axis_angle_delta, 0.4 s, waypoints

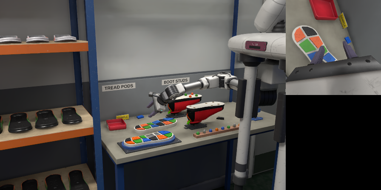R 648 487 110, 57 49 -66, 76 0 65, 60. Base. Camera -907 768 597, 96 -15 -23, -16 -99 -2

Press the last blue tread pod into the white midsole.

position: 5.9 0.7 -0.4; rotation: 0.39 0.47 -0.79 29.3
base: 0.0 0.0 0.0
